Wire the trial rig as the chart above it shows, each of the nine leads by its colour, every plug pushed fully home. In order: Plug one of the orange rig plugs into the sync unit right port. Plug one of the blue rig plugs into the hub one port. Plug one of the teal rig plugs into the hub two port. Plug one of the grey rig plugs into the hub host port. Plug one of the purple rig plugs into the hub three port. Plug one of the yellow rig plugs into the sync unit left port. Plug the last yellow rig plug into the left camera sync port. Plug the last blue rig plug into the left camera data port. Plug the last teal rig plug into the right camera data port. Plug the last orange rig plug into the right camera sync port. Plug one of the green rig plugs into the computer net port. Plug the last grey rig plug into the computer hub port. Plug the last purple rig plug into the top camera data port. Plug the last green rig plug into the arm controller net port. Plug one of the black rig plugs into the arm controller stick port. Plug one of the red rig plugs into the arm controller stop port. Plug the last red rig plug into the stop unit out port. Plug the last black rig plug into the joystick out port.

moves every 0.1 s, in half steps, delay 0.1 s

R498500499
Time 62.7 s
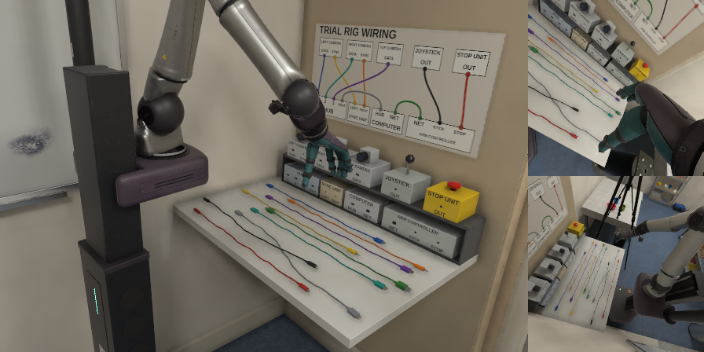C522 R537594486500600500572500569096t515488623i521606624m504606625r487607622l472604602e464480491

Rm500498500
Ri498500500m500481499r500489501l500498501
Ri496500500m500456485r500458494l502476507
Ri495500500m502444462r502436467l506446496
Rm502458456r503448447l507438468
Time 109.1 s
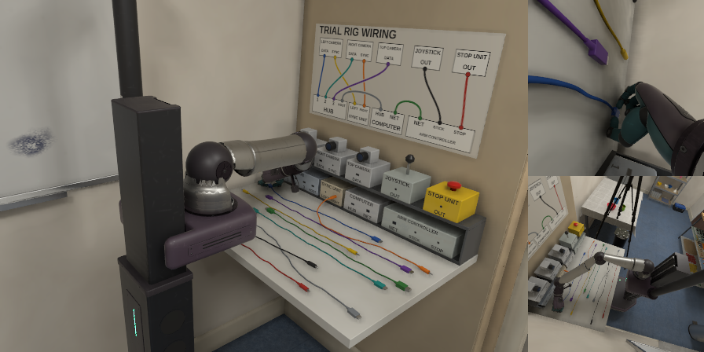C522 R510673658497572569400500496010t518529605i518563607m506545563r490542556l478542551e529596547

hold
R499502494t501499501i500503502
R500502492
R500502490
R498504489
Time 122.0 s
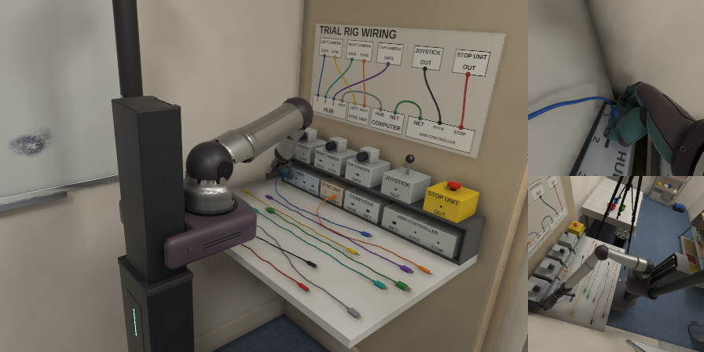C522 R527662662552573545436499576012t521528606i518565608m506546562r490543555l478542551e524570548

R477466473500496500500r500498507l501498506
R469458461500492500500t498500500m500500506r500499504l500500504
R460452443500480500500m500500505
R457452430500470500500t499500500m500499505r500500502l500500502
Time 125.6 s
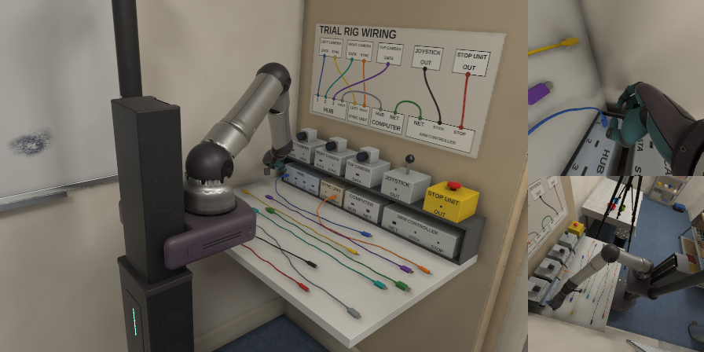C522 R518652650544573553424499565011t518528606i518565608m506544574r490541566l479540559e506546550

hold
hold
R491496474502486500500
R481492451502470500500t499497500i499503500
R475490432502458500500
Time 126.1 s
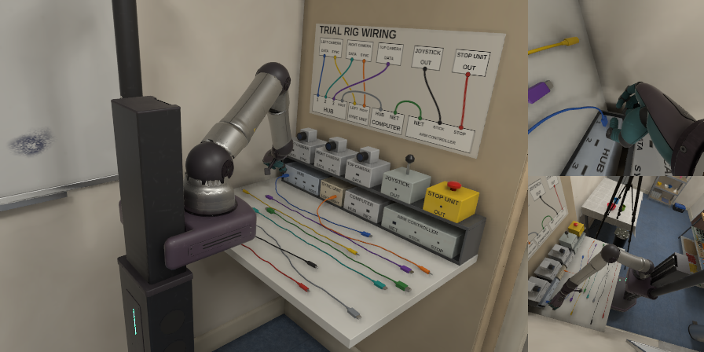C522 R518652650543572553423499564011t518528606i518565608m506544574r490541566l479540559e506545550

R472490427502452500500
R474492426500450500500
R474494426500450500500
R474492426500450500500
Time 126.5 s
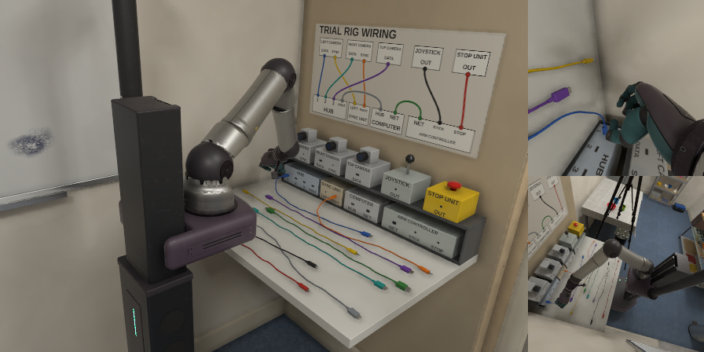C522 R513650640530572563410498544015t517525606i517568608m506544574r490541566l479540559e510542545

R474494424498450500500
R476492426498450500500
R476492426498448500500
R475492428500448500500
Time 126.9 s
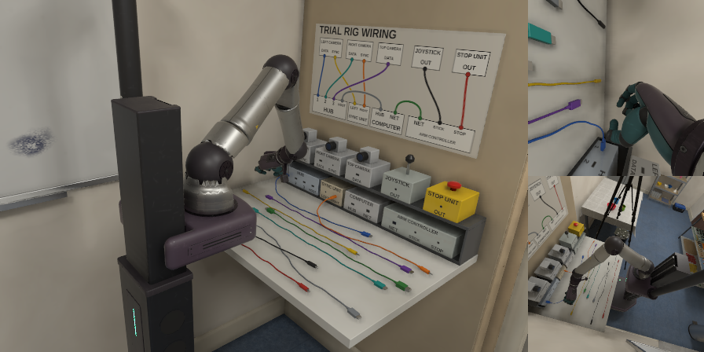C522 R508649629512572569402499519015t517525606i517568608m506544574r490541566l479540559e511539542

R475492428500448500500
R475492428500450500500
R475492428500450500500
R475492428500450500500
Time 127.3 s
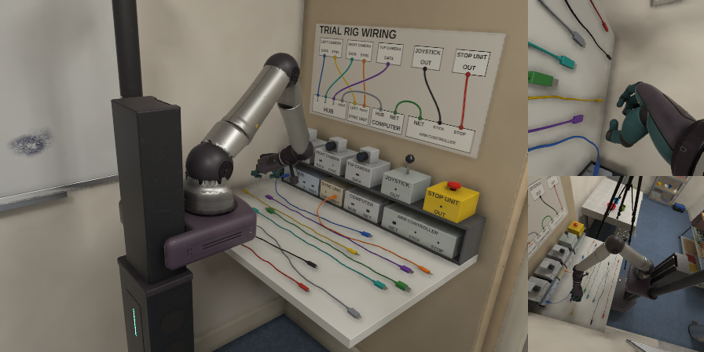C522 R504648618493572570400499491015t517525606i517568608m506544574r490541566l479540559e511538541

R477492430500450500500
R477492430500448500500
R475496432500448500500
R475512432500450498500
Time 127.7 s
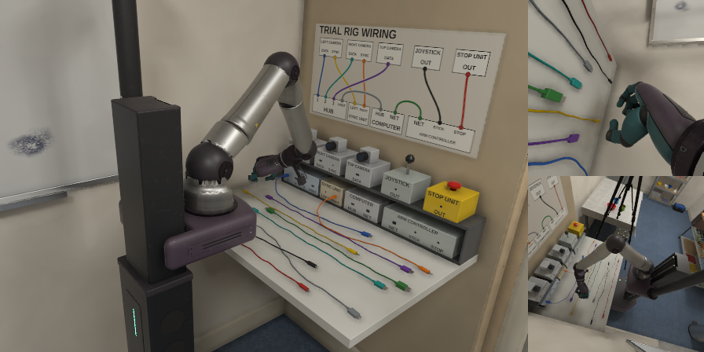C522 R499647607475571565407499464015t517525606i517568608m506544574r490541566l479540559e511537540

R476528436500452498500
R482548448500462500500
R487560465500474500500
R492560480500486500500
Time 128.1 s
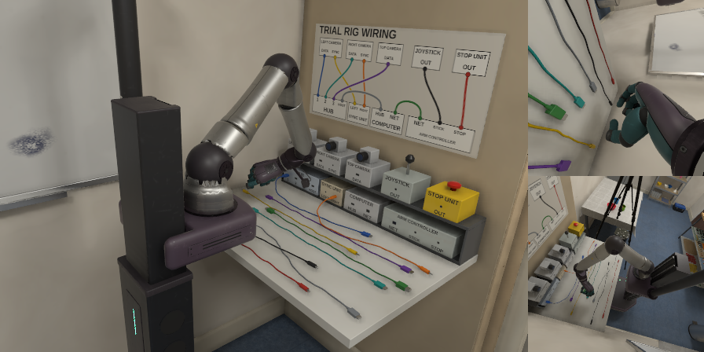C522 R495651597459571557419500442015t517525606i517568608m506544574r490541566l479540559e511539542

R494550489500492500500
R497532493
hold
hold
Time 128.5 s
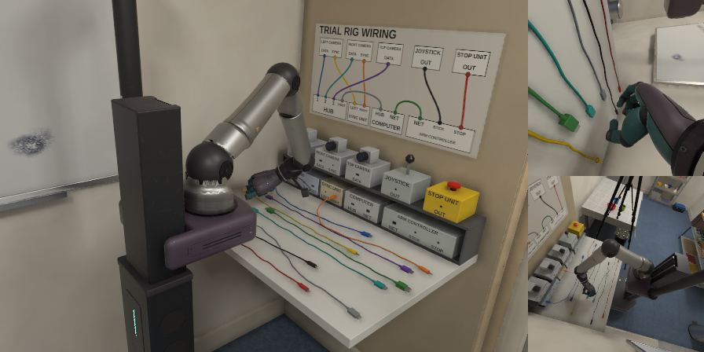C522 R493659594455571554423500436015t517525606i517568608m506544574r490541566l479540559e513546546

hold
hold
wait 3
R502514498
R504530501
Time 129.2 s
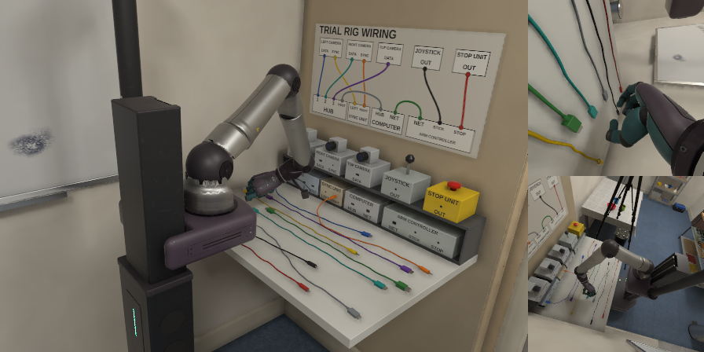C522 R493660594455571554423500436015t517525606i517568608m506544574r490541566l479540559e513546546

R506546501
R506552501
R504548501
R502542498
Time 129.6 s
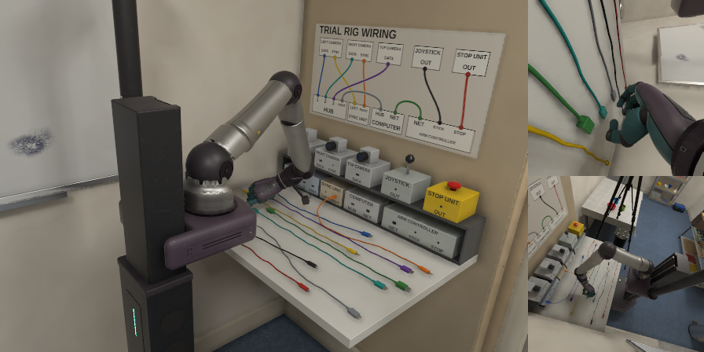C522 R494667595455571554423500436015t517525606i517568608m506544574r490541566l479540559e514551548

R500530498
R500524498
R498516498
R498512498
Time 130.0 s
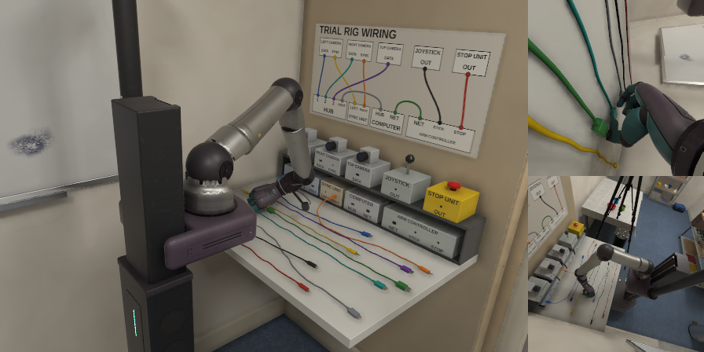C522 R495672595455571554423500436015t517525606i517568608m506544574r490541566l479540559e515556550

R500506498
Rt501500500
R500504498498500498500
hold
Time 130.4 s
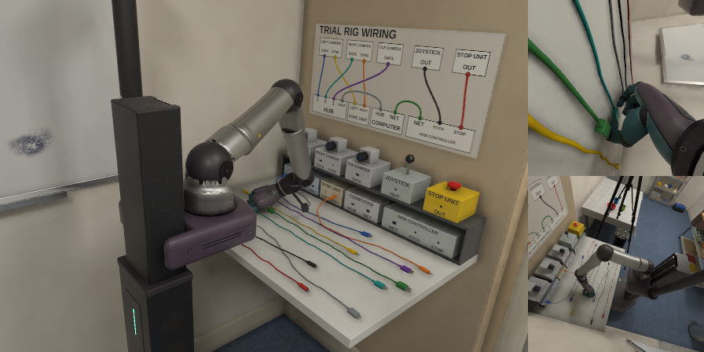C522 R494673595455571554423500436015t517526606i517568607m506544574r490541566l479540559e516557550

hold
R501502496500500500500t501499501
hold
Ri500501501
Rt501504501i500496501
hold
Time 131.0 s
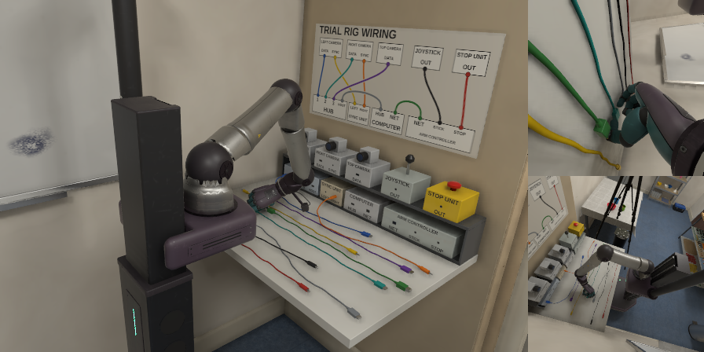C522 R494673595455572553423500436015t517526606i517568607m506544574r490541566l479540559e515557550

R500500498t501505500i501495500
Ri501494500
R502502498
Ri501495500
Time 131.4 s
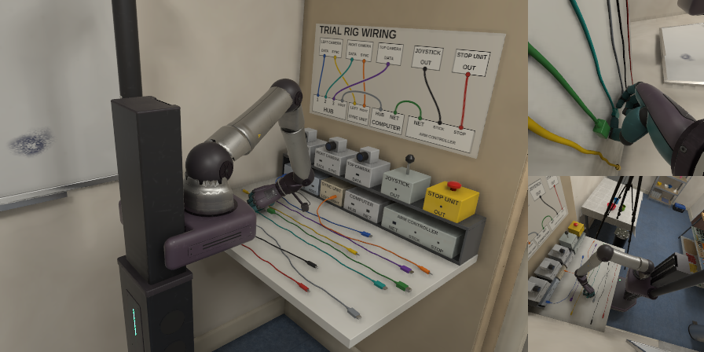C522 R494673595455572553423500436009t517530606i518564608m506544574r490541566l479540559e515557550

Rt500496500i500495500
hold
Ri501495500
Ri500495500
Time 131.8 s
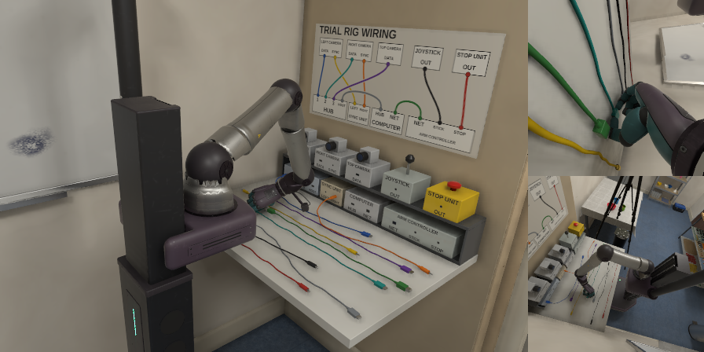C522 R494673595455572553423499436009t517528606i518560608m506544574r490541566l479540559e515557550

hold
Ri500495500
hold
Rt500501500i500499500
Rt500504499i500498499m500500499r500500499
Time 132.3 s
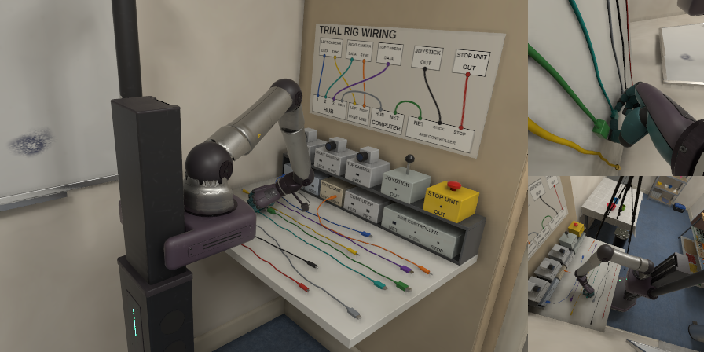C522 R494673595455572553423499436009t517526606i519556608m506544574r490541566l479540559e515557550

Rt501506498i501496497m500500497r500500497l500500498
Rt501506498i501494497
Ri501494497m500500497r500500497l501500497
R500500498t501505497i502491495m500500497r500500497
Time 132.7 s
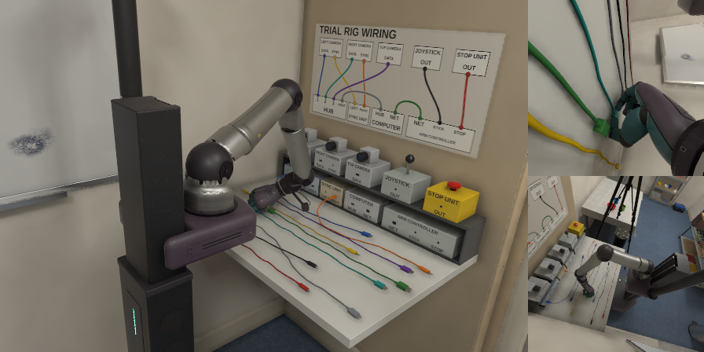C522 R495673595455572553423500436006t517530607i518558608m507544572r490541563l478540557e515557550

R498492498t501513493i503484490m500500497l501501498
R498480498t502520488i505477484m500500497r500500497l500500498
R500462498500502500500i505477483m500500497l500500498
R502446502500506500500t502518489i504477485m500500497r500501497l500500498e498458479
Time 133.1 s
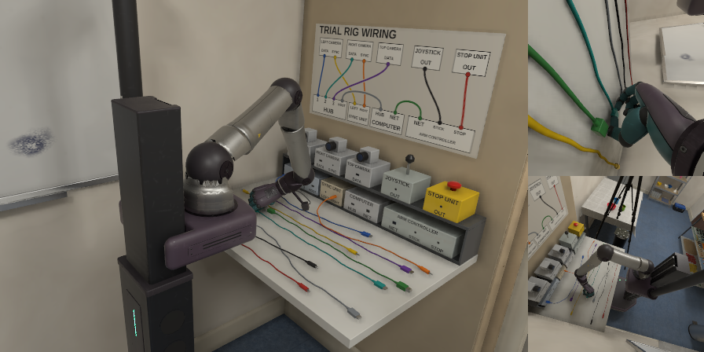C522 R495672595456572553423500436005t518531607i519558609m507544568r490541560l479540555e515556550

R506434509500516500500t501514492i503481488m500500497r500501497l500501498
R512430521502526500500t500509494i503485491m500500497l500501498
R517440530502536500500m500500497r500501498l500501498
R519456536500542500500m500501498
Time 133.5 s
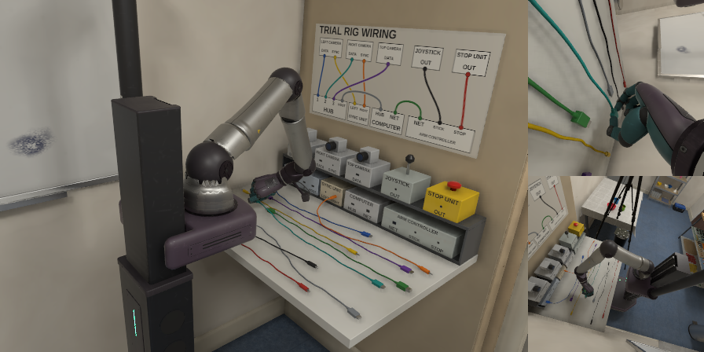C522 R496662597461572557418500443005t518531608i519558609m507544564r490541557l478541552e514549546

R521472539500548500500
R522482541500550500500r499501499l500501499
R522488543502550500500
R522492545502550500500i503485491
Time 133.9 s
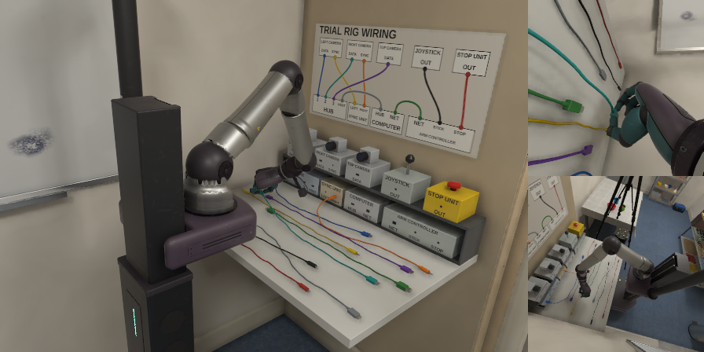C522 R500657604477572565406500466005t518531608i518558609m507545563r490542556l478542551e514543543

R522492545500550500500t499511493i503484490r500501500
R522492545500550500500t500514491i504482488
R522492543500550500500t500513492
R522492543502550500500t500513491
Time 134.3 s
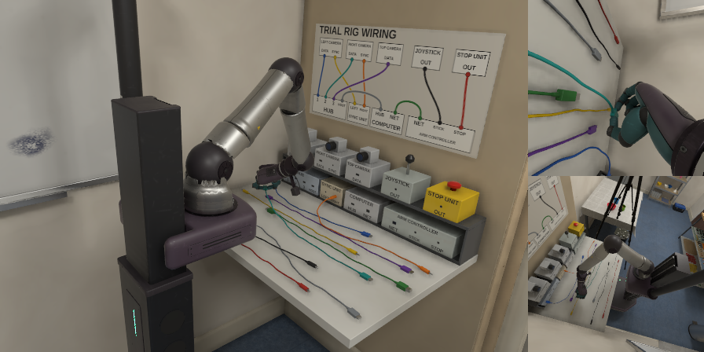C522 R504656612495572569400500493005t518531608i518558609m507545563r490543556l478542550e514541541

R522492545502552500500t500516490i504480486
R522492545500552500500t500518488i505478484
R520492545500550500500t501520486i506476482
R522492545500550500500t501523485i505474480
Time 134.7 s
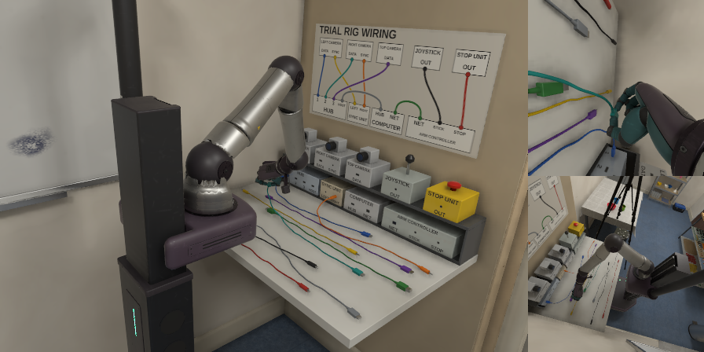C522 R509655620514572568402500521005t518531608i519558609m507545563r490543556l478542550e514540540

R519492547500550500500
R521492547500550500500
R521492547500550498500t501522484i506474479
R525492548500550498500
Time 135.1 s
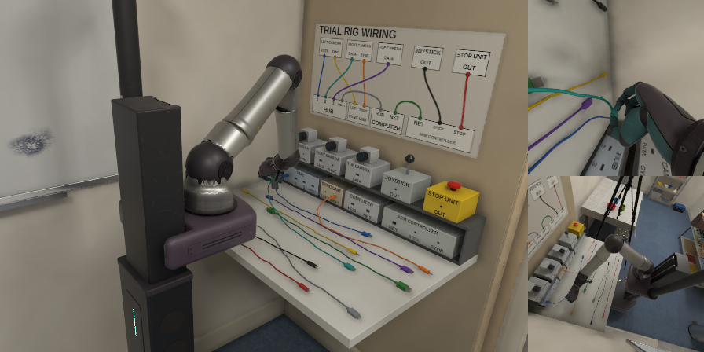C522 R513655628532572561412500547005t518531608i519558610m507545563r490543556l478542550e513539540

R528498552500550498500
R535504558500550500500
R548518565502544500500
R558528568502534498500
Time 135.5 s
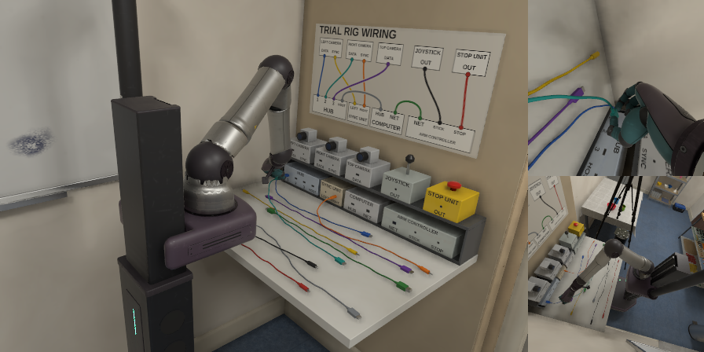C522 R518655636547573550427500569005t518532608i518558610m507545563r490543556l478542550e508540545

R559536561502522498500
R552534549500512498500
R540528534
R530522524
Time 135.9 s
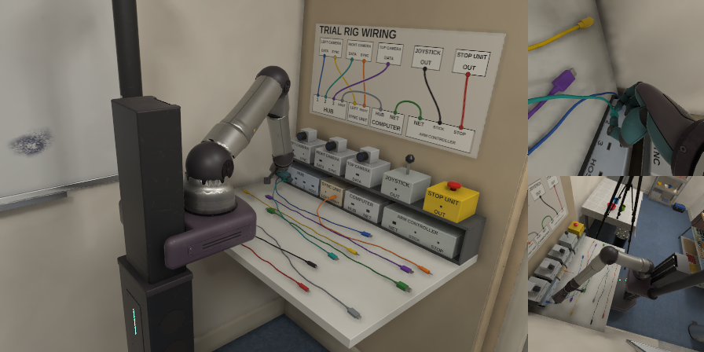C522 R527660645553572544437500577005t518532608i518558610m507545563r490543556l478542550e506548552

R520514514t500518487i505477483
Rt499514490i504481487m500501498r500501499l500500499
R504500501t498509493i503484490
Rm500500499r500500499
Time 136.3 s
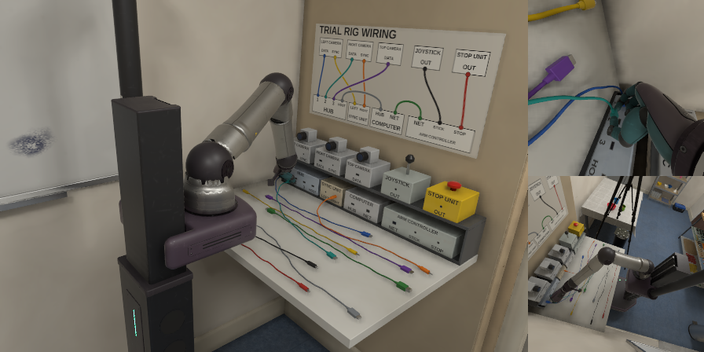C522 R530663648554572543437500578005t518532608i518558610m507545562r490544555l478542550e509553553

Rm500500501l501500501
hold
hold
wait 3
R502496502503498505500
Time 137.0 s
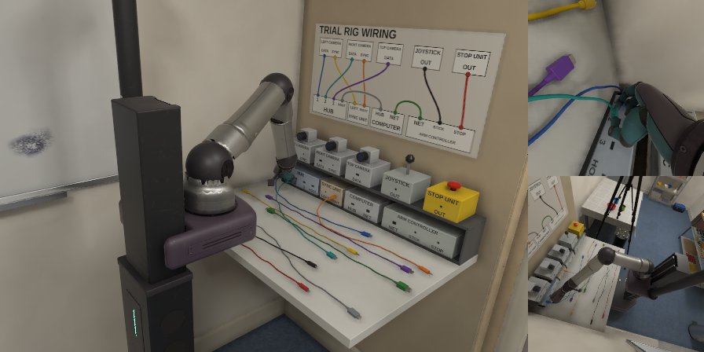C522 R530663648554572544437500578005t516532607i519558610m507546562r490543555l478542550e509553553

R507492507505496507500
R511492508505496507500e547518479
R511492508t501508494r500500501e536516485
R509494506
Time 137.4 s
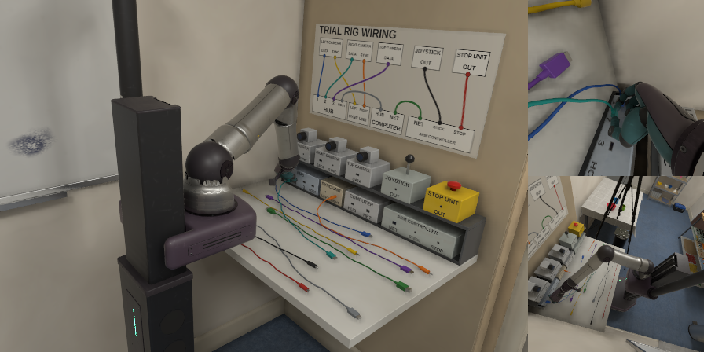C522 R531662649551573546436497577005t516532607i519558610m507546562r490543555l478542550e513555551

R507498504
R508498502
R508498502
R508496502
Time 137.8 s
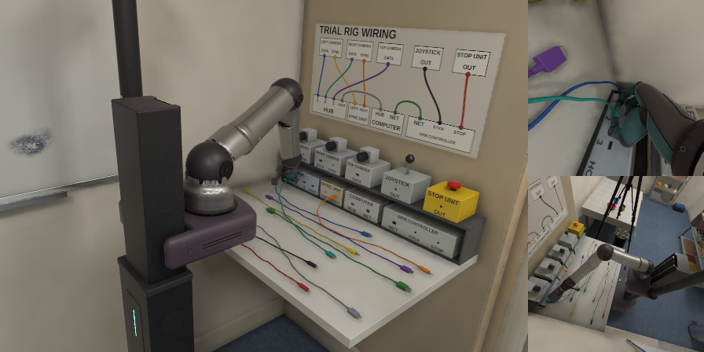C522 R533662650550573546435496576005t517532607i519558610m507546562r490543556l478542551e516556550

Rt501510494i502483488
R506498501t501512492i503481486
Rt501515491i503479484
Rt501517489i504477482
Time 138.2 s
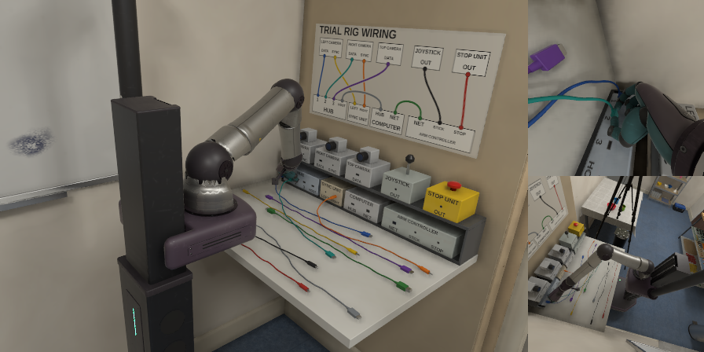C522 R533662651550573546435496576005t517531607i519558610m507546562r490543556l478542551e517557549

Rt501520488i505475481
Rt502522486i506474479
hold
hold
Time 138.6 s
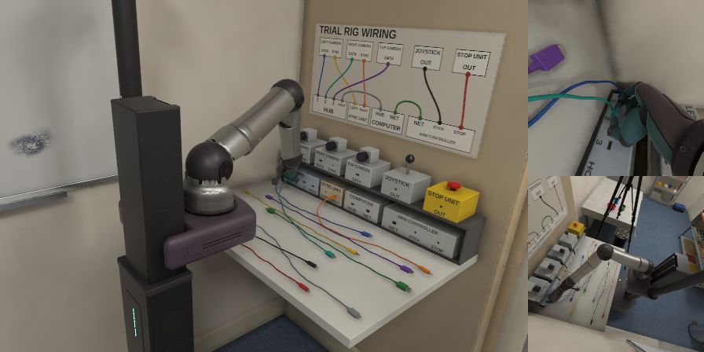C522 R533662651550573546435496576006t517531608i518558610m507546562r490543556l478542551e517557549

hold
hold
hold
R506498501500508500500
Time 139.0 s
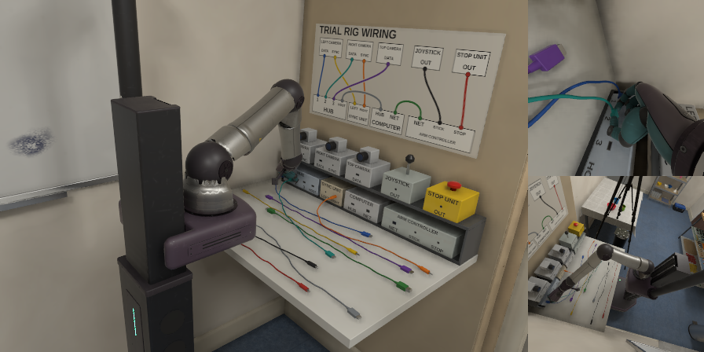C522 R533662651550573546435496576006t518531608i518558609m507546562r490543556l478542551e517557550

R507498504500514500500
R509496504500514500500
R512496502
R514498501502494500500
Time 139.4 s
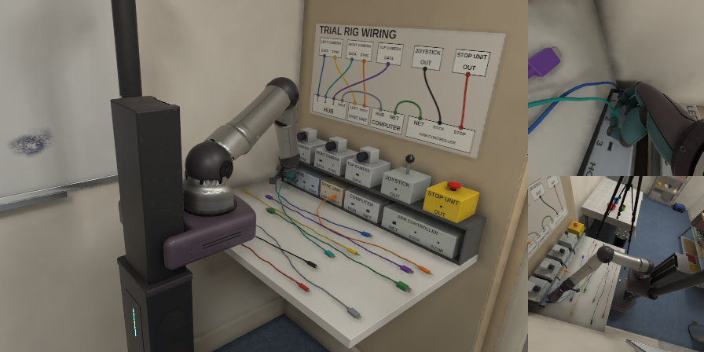C522 R533662651552573543439496579006t518531608i518558609m507546562r490543556l478542551e513556552

R516498499502482500500
R521496496502476500500
R523494498502482498500e565530462
R524494501502492498500e532518482
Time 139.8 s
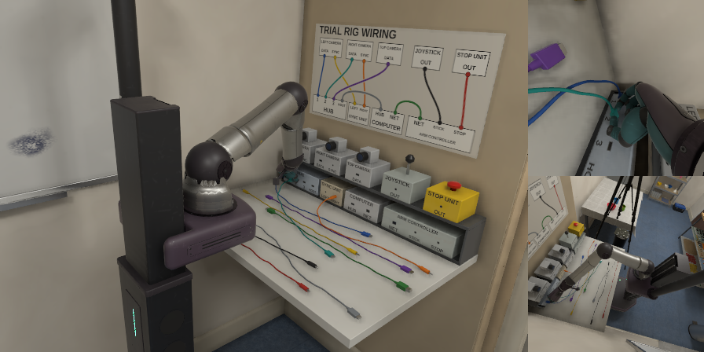C522 R533662651548573548433496574006t519531608i518558609m507546562r490543556l478542551e520559548

R522496504500504498500t501523485i506475481e500504502
R519500506500512500500e488500510
R517500505500514500500e488500510
Re495502505
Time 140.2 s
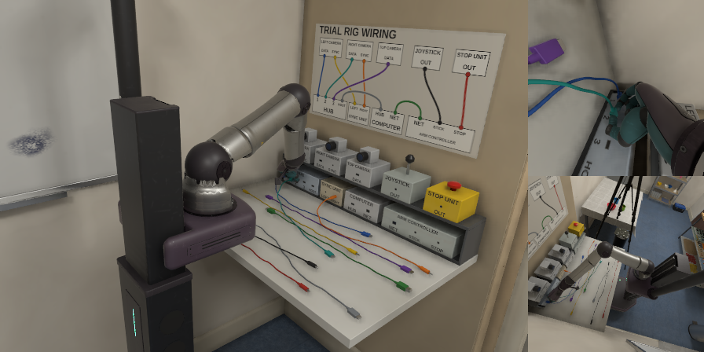C522 R534662651549573548433496574005t521532607i518558609m507546562r490543556l478542551e522560547

hold
hold
hold
hold
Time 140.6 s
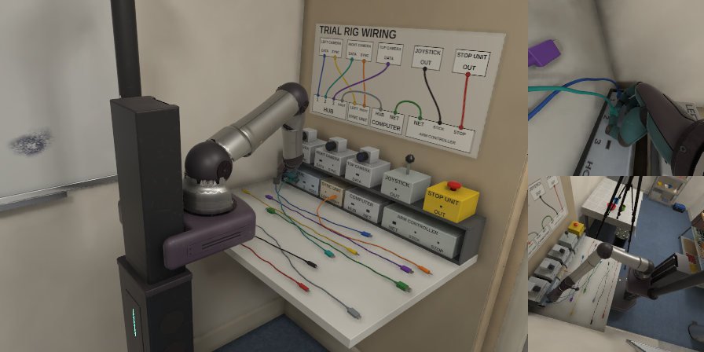C522 R534662651550573546435496576005t521532607i518558609m507546562r490543556l478542551e520559548

hold
hold
hold
hold
hold
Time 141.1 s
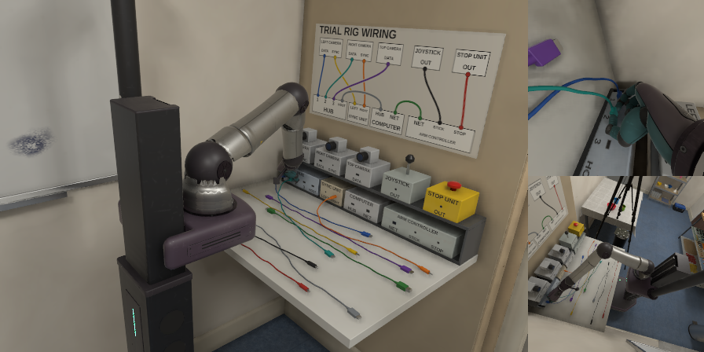C522 R534662651550573546435496576004t521532606i518558609m507546562r490543556l478542551e520559548

R514500503500508500500
R515498507500514498500
R517498507500514498500
hold
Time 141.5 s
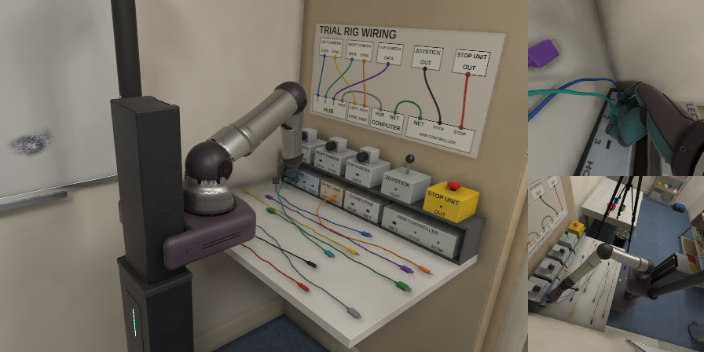C522 R534662652551573545437496578004t521533606i518558609m507546562r490543556l478542551e518558549

R516502503500498500500e529518485
R518500502502488500500e571536461
R516502499500480502500e602556438
R521500498502478500500e607568431
